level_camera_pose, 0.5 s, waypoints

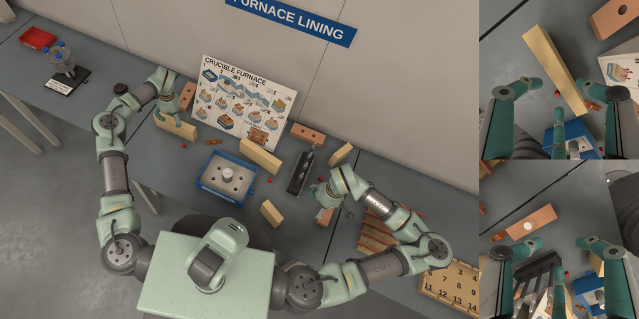R 351 1013 334, 0 100 -1, -100 0 -8, 60, tips 0 -38 147, 33 19 147, -33 19 146. L -224 1052 716, -1 100 0, 42 0 91, 60, tips 0 38 146, 33 -19 146, -33 -19 146. Base. Camera 1953, 5 89 45, 100 -6 0
R588753333500600499400500492060t500500500i500500500m500500500 L444763429499600500542500591060t500500500i500500500m500500500 B500500500

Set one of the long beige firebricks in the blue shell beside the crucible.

R587753334500600499400500492061 L443773429501600500542499591060t500499500
